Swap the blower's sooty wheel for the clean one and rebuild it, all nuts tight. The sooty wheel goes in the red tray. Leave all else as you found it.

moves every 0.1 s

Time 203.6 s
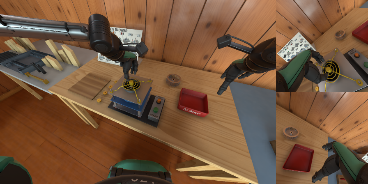C548 R591565324500600500562500579096t515488623i521606624m504606625r487607622l472604602e632533242 L495567339500600500462500408040t515481625i524426625m507426625r490460566l479460559e406505287 E504541

L500507499t500495500i500505500m500505500
L500514499501499500500
L500517499t500498500i500502500m500502500
L500515499t500494499i499502500m500502500r500500499
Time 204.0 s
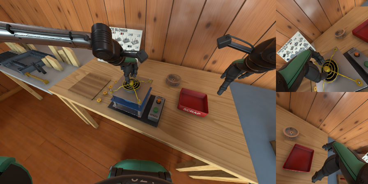C548 R591565324500600500562500579096t515488623i521606624m504606625r487607622l472604602e632533242 L495572339500600501462500407032t515477625i524430625m507430625r490460566l479460559e406507289 E504541

L500512499t500499500i499500500m499500500r501500500
L500509500t500495499i500503500m500503500r500500499
Lt500501500i500501500m500501500r500500501
L500501500r499500500
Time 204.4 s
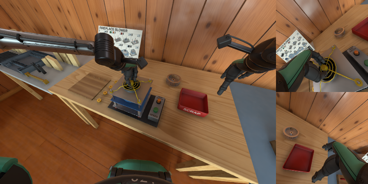C548 R591565324500600500562500579096t515488623i521606624m504606625r487607622l472604602e632533242 L495576339500600500462500407026t515473624i524432625m506432625r490460566l479460559e406509289 E504541

hold
hold
Lt500496500i500505500m500505500
Lr501500500
Lt500496500i500505500m500505500
